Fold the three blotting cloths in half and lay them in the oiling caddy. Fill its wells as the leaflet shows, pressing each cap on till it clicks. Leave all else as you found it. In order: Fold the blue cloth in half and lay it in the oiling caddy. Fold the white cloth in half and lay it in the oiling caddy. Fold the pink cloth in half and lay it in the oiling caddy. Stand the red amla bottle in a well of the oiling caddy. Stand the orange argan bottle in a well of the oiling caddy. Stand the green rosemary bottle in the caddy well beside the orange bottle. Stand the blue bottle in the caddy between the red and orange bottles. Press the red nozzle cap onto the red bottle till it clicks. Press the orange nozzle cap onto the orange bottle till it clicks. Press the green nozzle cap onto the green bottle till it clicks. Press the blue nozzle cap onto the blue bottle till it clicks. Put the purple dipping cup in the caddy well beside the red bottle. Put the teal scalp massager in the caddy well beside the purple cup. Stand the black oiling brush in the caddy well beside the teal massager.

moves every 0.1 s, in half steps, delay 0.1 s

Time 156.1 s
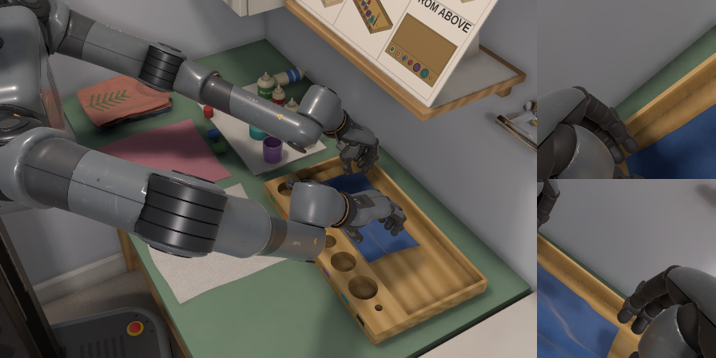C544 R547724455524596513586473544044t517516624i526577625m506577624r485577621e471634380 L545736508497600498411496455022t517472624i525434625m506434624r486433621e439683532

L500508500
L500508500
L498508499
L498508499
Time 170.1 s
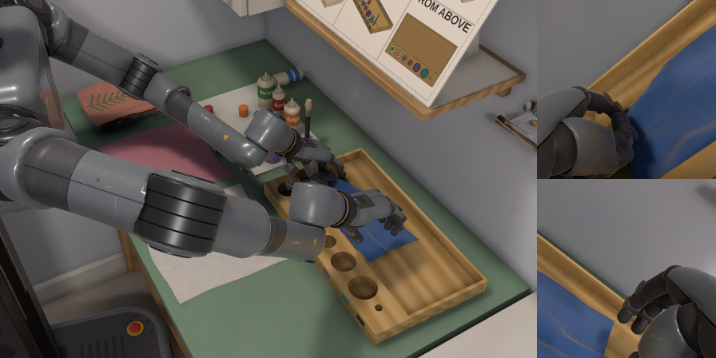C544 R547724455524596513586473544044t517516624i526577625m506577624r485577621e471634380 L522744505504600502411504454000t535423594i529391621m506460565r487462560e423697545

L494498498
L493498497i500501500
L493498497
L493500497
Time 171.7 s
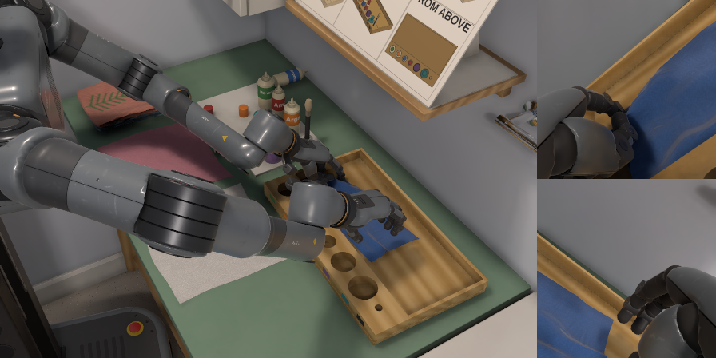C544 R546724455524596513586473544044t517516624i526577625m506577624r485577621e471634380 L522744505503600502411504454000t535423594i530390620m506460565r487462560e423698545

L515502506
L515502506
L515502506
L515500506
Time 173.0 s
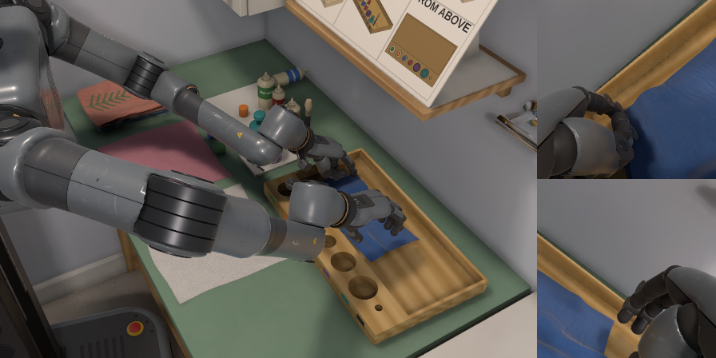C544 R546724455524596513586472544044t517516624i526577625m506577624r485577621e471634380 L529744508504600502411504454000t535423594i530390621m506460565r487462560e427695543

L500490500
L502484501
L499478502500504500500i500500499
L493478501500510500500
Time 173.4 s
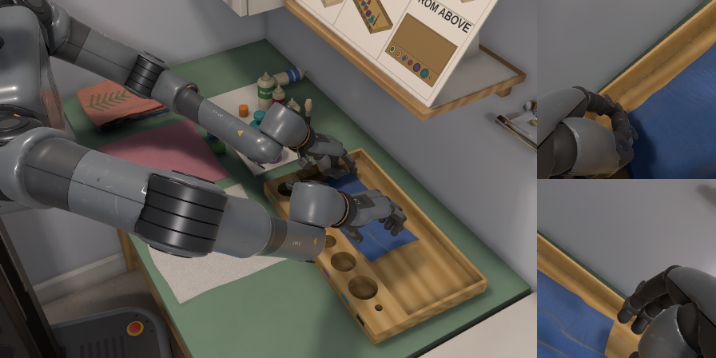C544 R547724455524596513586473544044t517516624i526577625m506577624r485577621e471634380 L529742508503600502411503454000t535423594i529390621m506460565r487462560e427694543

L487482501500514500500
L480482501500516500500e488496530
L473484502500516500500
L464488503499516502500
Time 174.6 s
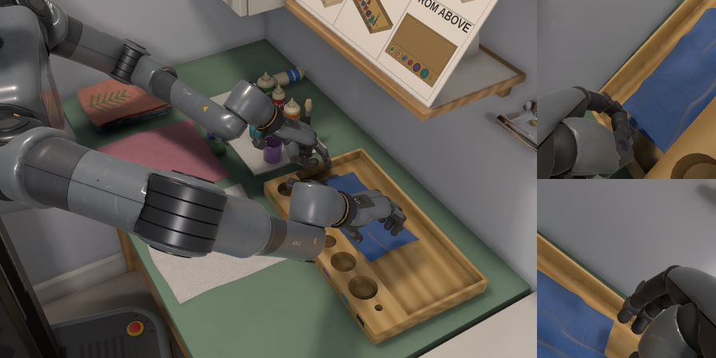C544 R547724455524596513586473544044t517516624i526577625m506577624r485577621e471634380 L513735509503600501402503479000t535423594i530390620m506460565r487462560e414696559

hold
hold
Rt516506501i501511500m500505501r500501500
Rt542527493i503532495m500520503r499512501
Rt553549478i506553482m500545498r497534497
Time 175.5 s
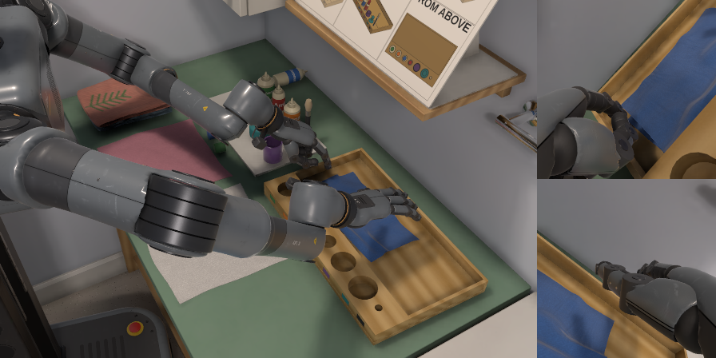C544 R547724455524596513586473544034t573590582i533638601m506642612r479634606e471634380 L512735509503600500402503479000t535423594i530390620m506460565r487462560e414696559

Rt491505499i500497504m500499501r500498502
Rt494494509i499488511m500452519r503470518
Rt490486515i498480517m500404499r507421510
Rt481480516i497475516m500403460r508403470
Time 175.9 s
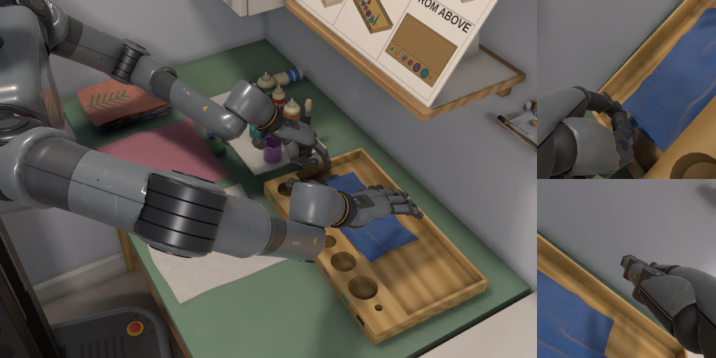C544 R547724455524596513586473544013t559598581i532634606m506621623r480623613e471634380 L512735509503600500402503479000t535423594i530390620m506460565r487462560e414696559

Rt480484511i498483510m500440443r505429445
Rt485491504i499490505r501473448
Rt493494502i499495502
Rt497496502m500500493r500501491
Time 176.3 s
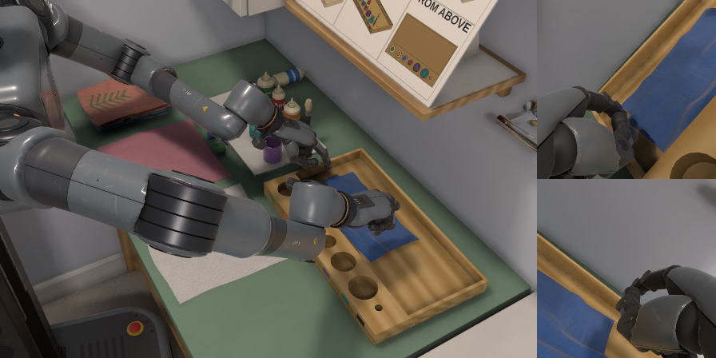C544 R547724455524596513586473544000t538581594i530613619m506540571r487537565e471634380 L512735509503600500402503479000t535423594i530390620m506460565r487462560e414696559

Rt498497501m500501495
R502500501499496502500t499498502 L502500501
R504500502497492501500t499500499 L504502502
R505500504497488501500 L504504502
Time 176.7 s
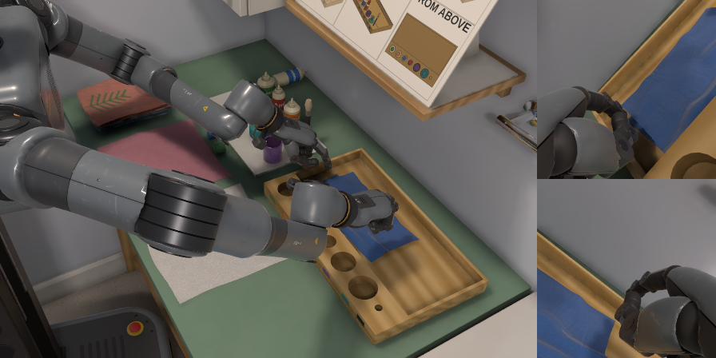C544 R547724455523596513585473546000t535577595i530610620m506541565r487538559e471634380 L513735509503600500402503479000t535423594i530390620m506460565r487462560e414696559

R507502505497484503500 L506506502
R508502506496480505500 L507508503
R508502506498476506500 L509508504
R506504507498474506500 L509508504
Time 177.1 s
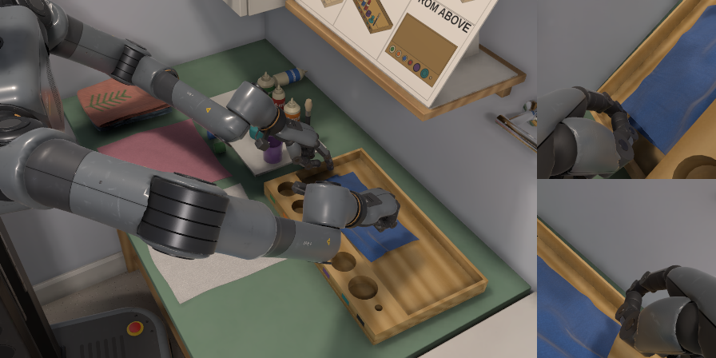C544 R548724456519597513579477557000t535577594i530610620m506541565r487538559e471635380 L514737510503600500402503479000t535423594i530390620m506460565r487462560e415696558

R507506505496476505500 L507508503
R506506507496476505500 L505508504
R504506506496474505500 L505508504
R502504505496474505500 L506508502
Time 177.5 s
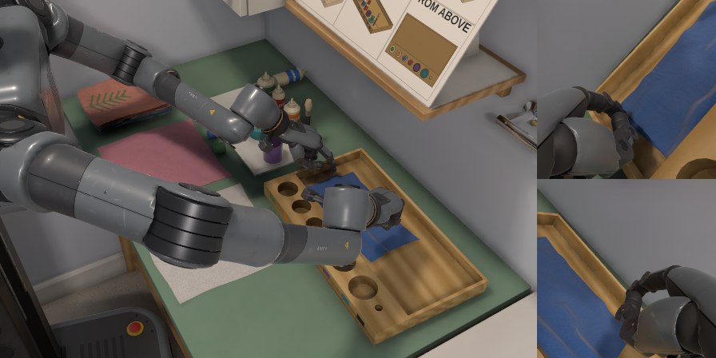C544 R550726458513598513567482572000t535577594i530610620m506541565r487538559e472640381 L516739511503600500402503479000t535423594i530390620m506460565r487462560e415696558

R500506506496476505500 L504508502
R499508508496476505500 L502508501
R495508511496476505500 L502508501
R490508520494476504500 L502508501
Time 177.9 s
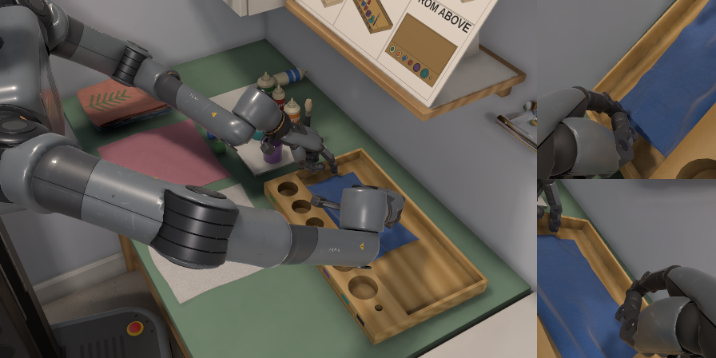C544 R549728459507599511552487584000t535577594i530610620m506541565r487538559e474644383 L517741511503600501402503479000t535423594i530390620m506460565r487462560e415696557

R482508527495476502500 L502506501
R477510536495476502500 L501506503
R474512541495476502500 L499506502
R475510539495478502500 L500506500
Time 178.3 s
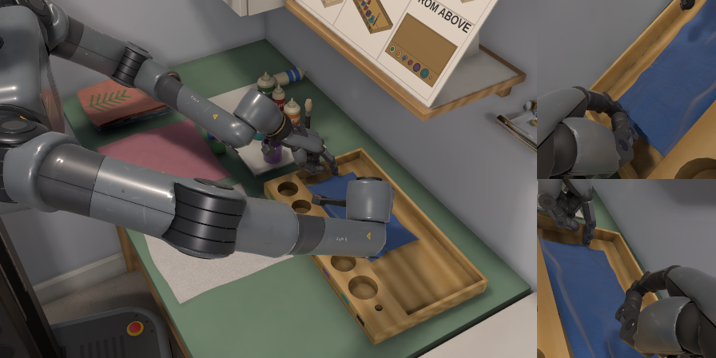C544 R545730466503600508535491593000t535577594i530610620m506541565r487538559e476645389 L517742511503600500402503479000t535423594i530390620m506460565r487462560e416697557

R477510534495482502500 L500504500
R483508525497488501500 L500502500
R486504518499492502500 L500502500e502494505
R492502508500496500500
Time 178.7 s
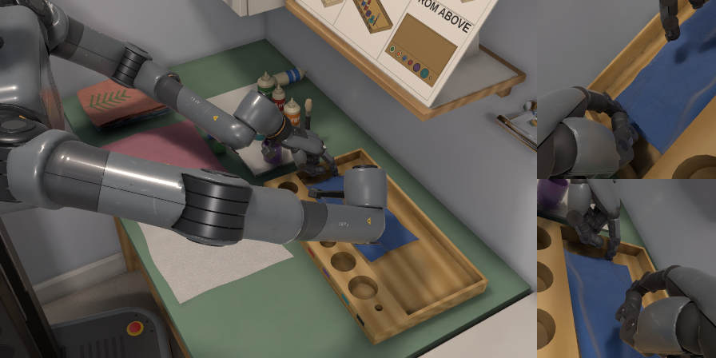C544 R541732473501600505524495597000t535577594i530610620m506541565r487538559e478647395 L517743511503600500402503479000t535423594i530390620m506460565r487462560e415697556

hold
R500500500
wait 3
L500502500
hold
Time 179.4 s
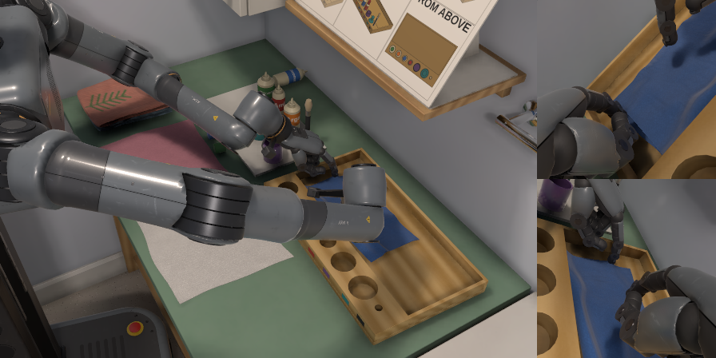C544 R540732473501600505523495597000t535577594i530610620m506541565r487538559e478647395 L517743511503600500402503479000t535423594i530390620m506460565r487462560e416696557

hold
L498500499
hold
hold
hold
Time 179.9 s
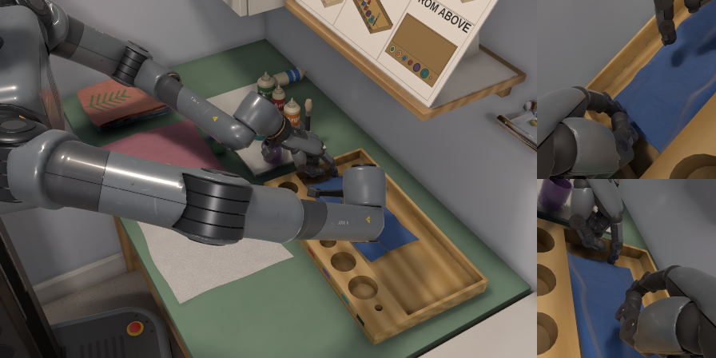C544 R540732473501600505523495597000t535577594i530610620m506541565r487538559e478647395 L517743511503600500402503479000t535423594i530390620m506460565r487462560e416696557

L500502500
hold
L500502500
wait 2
L500502500i500500501
L500504500
hold
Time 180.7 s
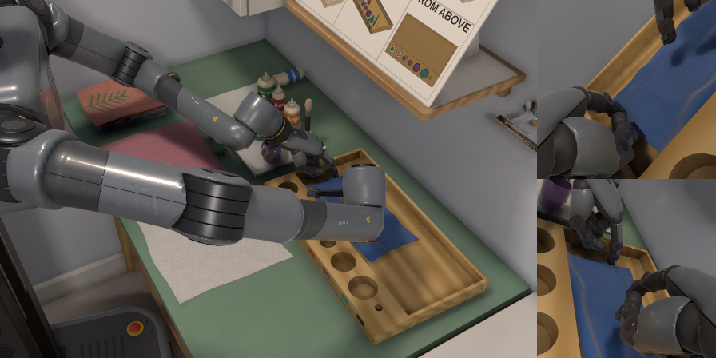C544 R540732473501600505523495597000t535577594i530610620m506541565r487538559e478647395 L517744511504600500402504479000t535423594i530389620m506460565r487462560e416696557

hold
R498500504
R494500508500498500500 L503502503
R492502514 L505502504i500502500
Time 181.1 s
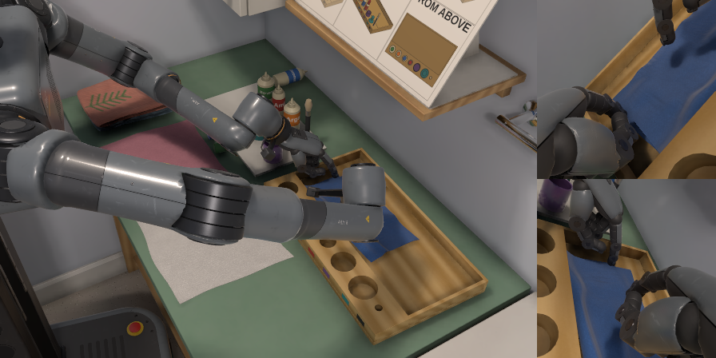C544 R540732474501600505523494597000t535577594i530610620m506541565r487538559e478647395 L517744511504600500402504479000t535423594i530389621m506460565r487462560e415696557

R491502516497496501500 L506504502
R488504519497496501500 L507504503
R487506521500496500500 L507502503
R487508521500496500500 L507502503
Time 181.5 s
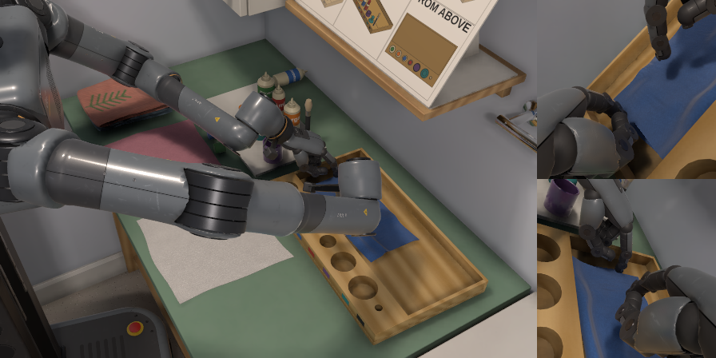C544 R537733478501600504520496598000t535577594i530610620m506541565r487538559e479647397 L518744512504600500402504479000t535423594i529391621m506460565r487462560e416696556

R490510520500496500500 L507502503
R491510516500496500500 L507502503
R492512514498496499500 L507502503i500499500
R493512512498496499500 L507502503
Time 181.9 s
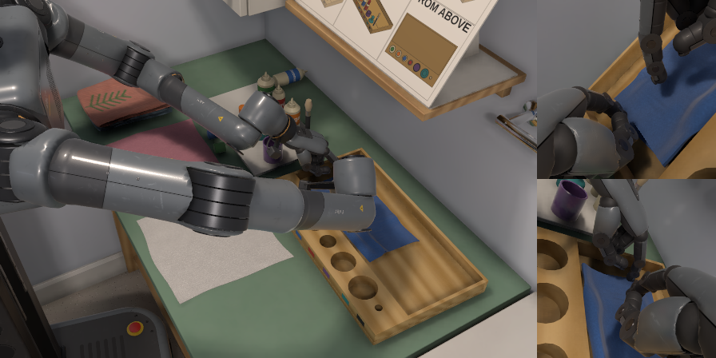C544 R535735481501600504517496598000t535577594i530610620m506541565r487538559e479648400 L520744512504600500402504479000t535423594i529391621m506460565r487462560e417696556

R494514508500496500500 L507502503
R496516505500496500500 L506502502
R498516506 L506502502
R498516504 L506502502
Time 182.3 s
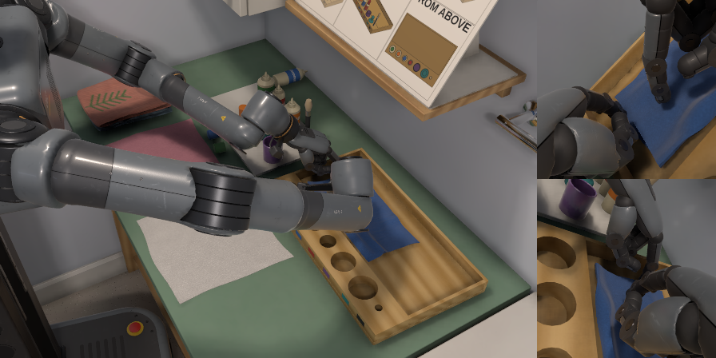C544 R534738483501600503514497599000t535577594i530610620m506541565r487538559e479650402 L521744513504600500402504479000t535423594i530389620m506460565r487462560e418695555

R499514502 L504502502i500501500
R498512499 L502502501
R498510499 L502502501
hold
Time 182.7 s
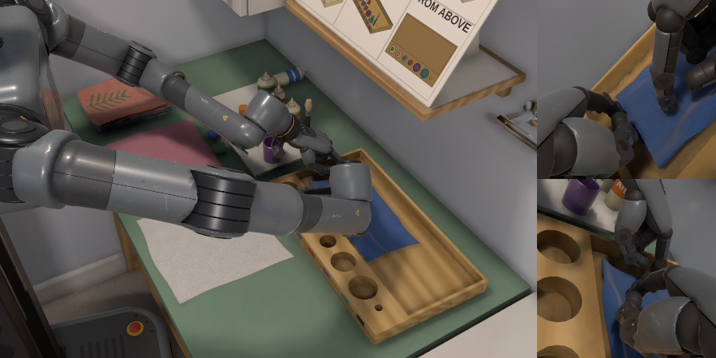C544 R533741483501600503514497599000t535577594i530610620m506541565r487538559e479652403 L522744513504600500402504479000t535423594i530390620m506460565r487462560e418695555

Li500501501
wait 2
R500502500
R500504500
hold
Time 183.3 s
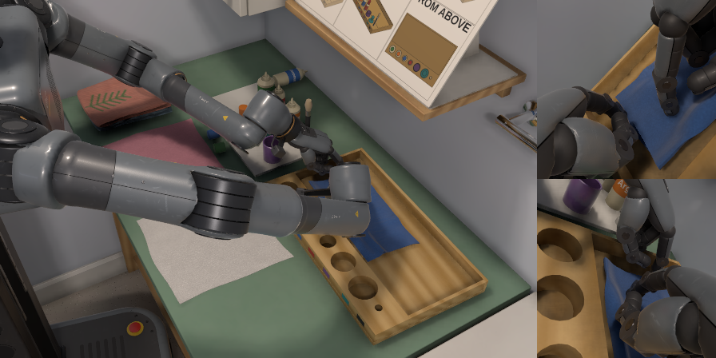C544 R533742483501600503514497599000t535577594i530610620m506541565r487538559e479653403 L522744513504600500402504479000t535423594i530390621m506460565r487462560e419695555

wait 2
R502502501
hold
R500502500
hold
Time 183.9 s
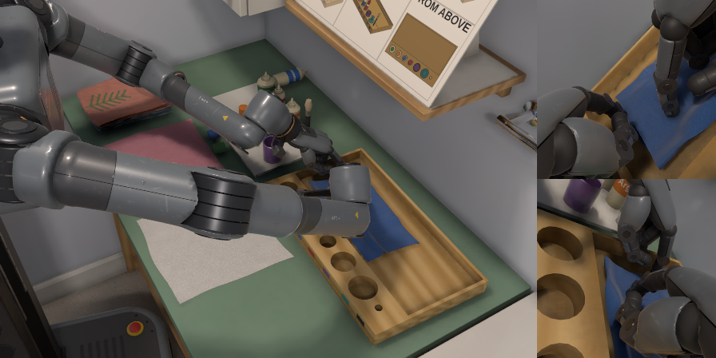C544 R533742484501600503514496599000t535577594i530610620m506541565r487538559e479653403 L522744513504600500402504479000t535423594i529390621m506460565r487462560e419695555

hold
R500502500 Li500500499
R500504500
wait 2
Li500501501
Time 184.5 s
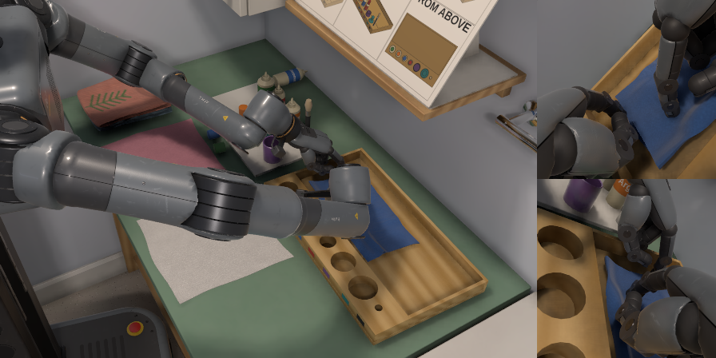C544 R533742483501600504514496599000t535577594i530610620m506541565r487538559e479654403 L522744513504600500402504479000t535423594i530389620m506460565r487462560e419695555

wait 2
L502502501
L504504502
L506504502
L506504502
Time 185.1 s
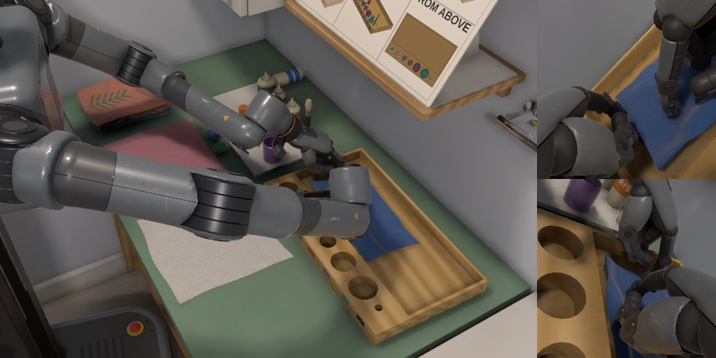C544 R533742483501600504514496599000t535577594i530610620m506541565r487538559e479654403 L523744513504600500402504479000t535423594i530390620m506460565r487462560e419695555

Ri500499501 L507504503
L508502506
L510502506i500501501
L510504506
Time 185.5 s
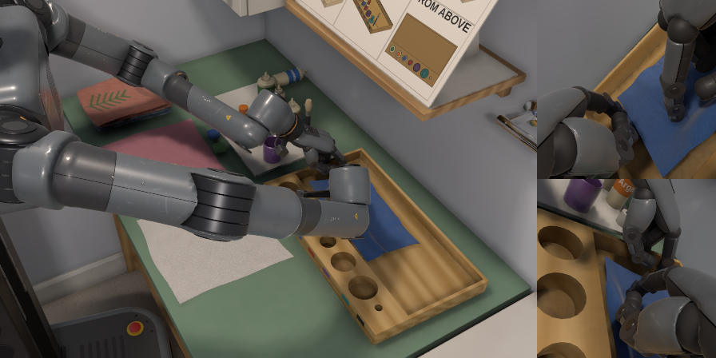C544 R533742483501600504514496599000t535577594i530611621m506541565r487538559e479654403 L524744514504600500402504479000t535423594i530390621m506460565r487462560e419695555

L510504506
Ri500498500 L510504506
L510504506i500499500
Ri500497501 L512504507i500498499
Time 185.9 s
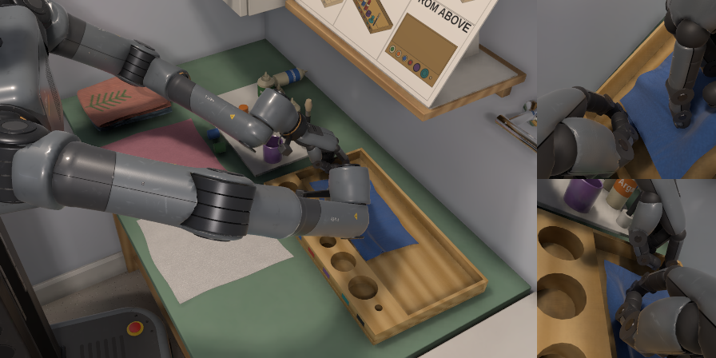C544 R533742483501600504514496599000t535577594i530611620m506541565r487538559e479654403 L526744514504600500402504479000t535423594i529392622m506460565r487462560e421694554

L512504507
L510504506
L510504506
L512504507i500498499
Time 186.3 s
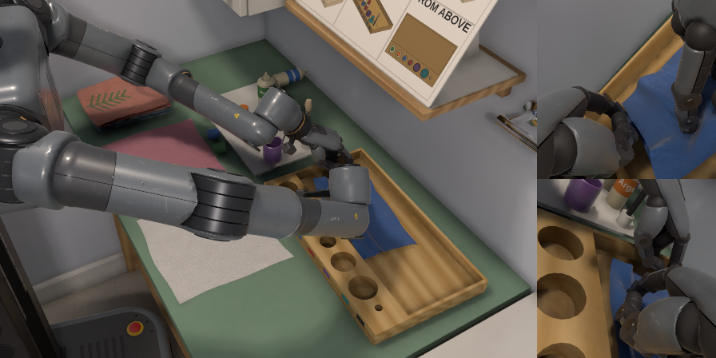C544 R533742484501600504514496599000t535577594i530610621m506541565r487538559e479654403 L528744515504600500402504479000t535423594i529391621m506460565r487462560e422693553

L512504507
L508502506
L507502505
hold
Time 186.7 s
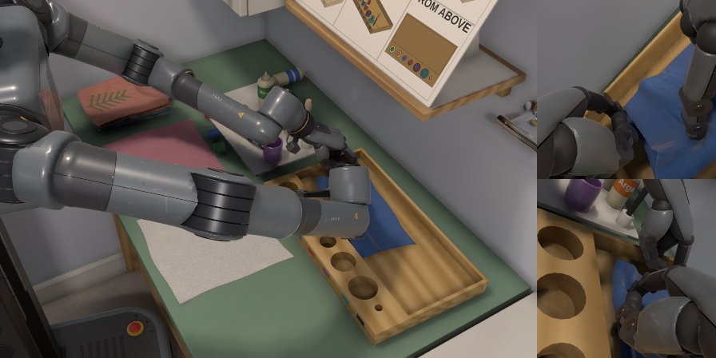C544 R533742484501600504514496599000t535577594i530610621m506541565r487538559e479654403 L530744516504600500402504479000t535423594i530390620m506460565r487462560e423693552

L504504502
Ri500497500
hold
hold
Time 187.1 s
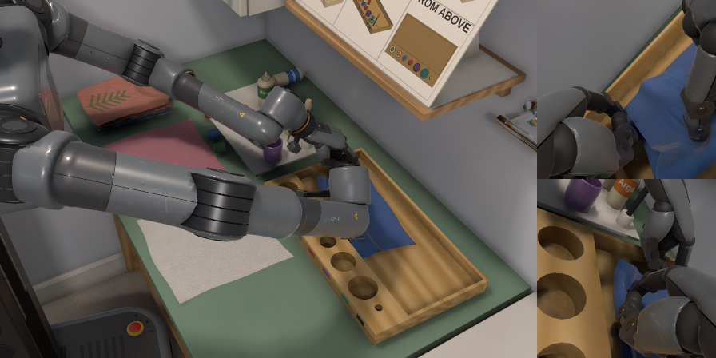C544 R533742483501600504514496599000t535577594i529610620m506541565r487538559e479654403 L531744516504600500402504479000t535423594i530390620m506460565r487462560e424693552

Ri500498501
R502500501
R502496501
R502492501i500499501 L501502503
R503488499
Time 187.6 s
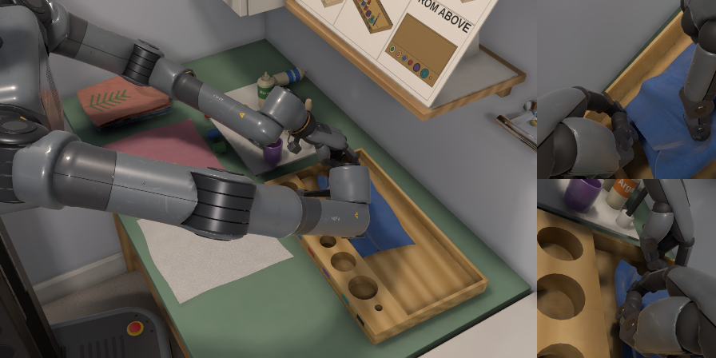C544 R533742483501600504514496599000t535577594i529608621m506541565r487538559e479653403 L531744516504600501402504479000t535423594i530389620m506460565r487462560e424693552

R504484502i500502500
R505486504 Li500501501
R506490507i500501499
R507496516 Li500502501
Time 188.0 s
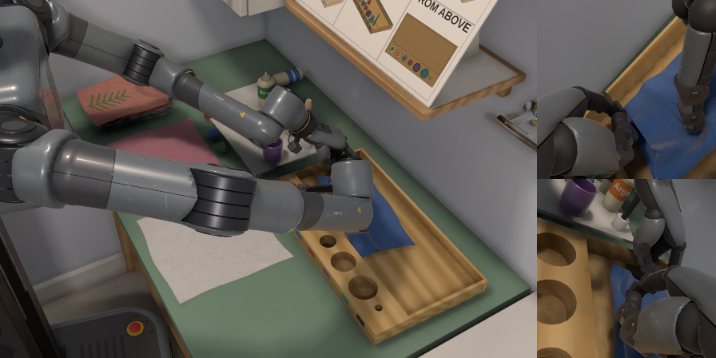C544 R534739484501600503514497599000t535577594i529610621m506541565r487538559e479651403 L531744516504600501402504479000t535423594i530388620m506460565r487462560e424693552

R506498522
R505500524
R503500525 Li500502501
R500502522
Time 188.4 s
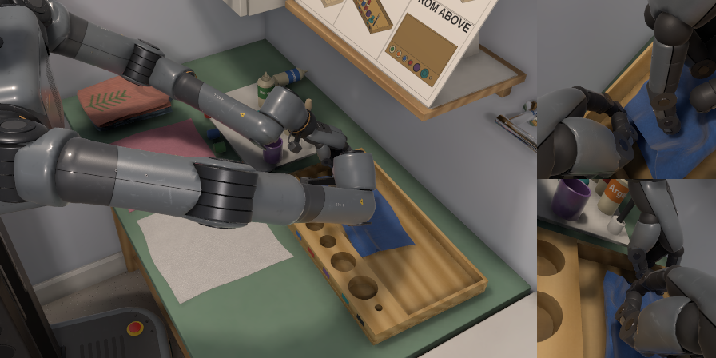C544 R535739488501600503514497599000t535577594i529610620m506541565r487538559e480652407 L531744516504600501402504479000t535423594i530389620m506460565r487462560e424692552

R497506514 Li500503501
R497510507
R496514505
R495514502
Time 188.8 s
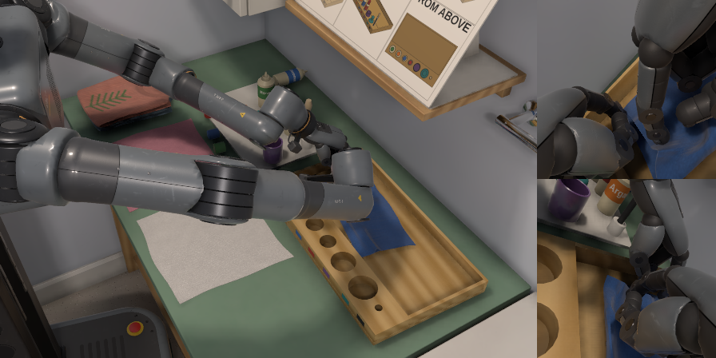C544 R535740491501600503514497599000t535577594i529610620m506541565r487538559e480653409 L531744516504600501402504479000t535423594i530389620m506460565r487462560e424692552

R496510500
hold
R500502500
Li500503501
hold
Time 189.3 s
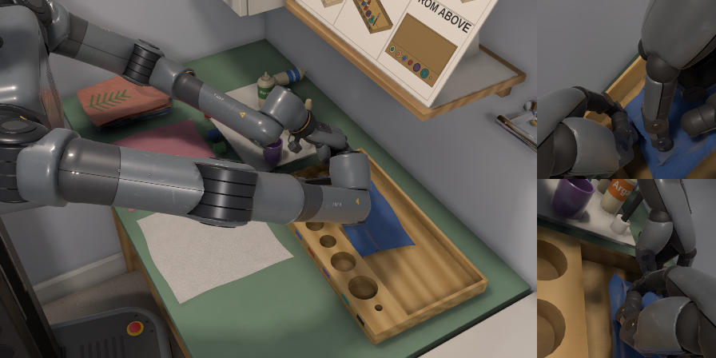C544 R534742491501600503514496599000t535577594i530610620m506541565r487538559e480655410 L531744516504600501402504479000t535423594i530390620m506460565r487462560e424692552

hold
R498500499
R494500500
R492500499
R490500498
R487500499
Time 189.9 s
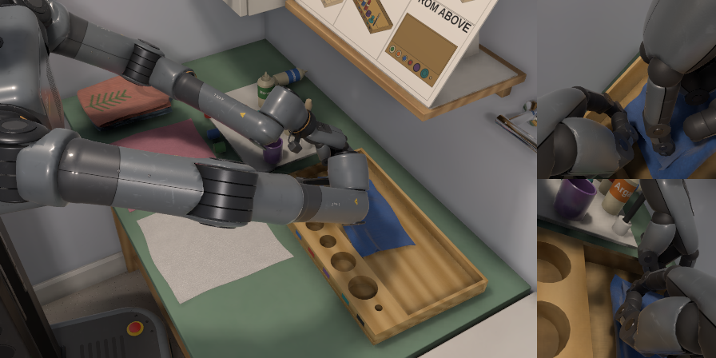C544 R533742491501600504514496599000t535577594i530610620m506541565r487538559e480654409 L531744516504600501402504479000t535423594i530390621m506460565r487462560e424692552

R486500498
R486500498
R486500497
R486500497
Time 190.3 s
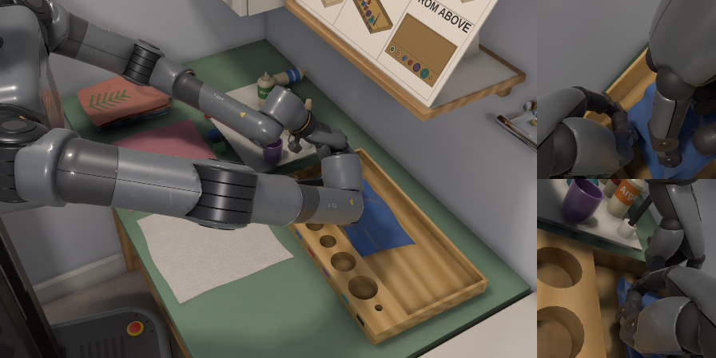C544 R530742491501600503514496599000t535577594i530610620m506541565r487538559e480653407 L531744516504600501402504479000t535423594i530390621m506460565r487462560e424692552

R488500497
R488498497
R488494497
R491490496
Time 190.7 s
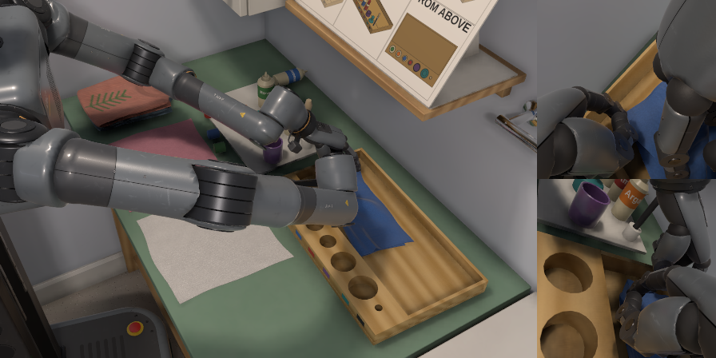C544 R527742490501600504514496599000t535577594i530610620m506541565r487538559e480651405 L531744516504600501402504479000t535423594i530390621m506460565r487462560e424692552

R493490495
R497490497
R499488497
R502488496
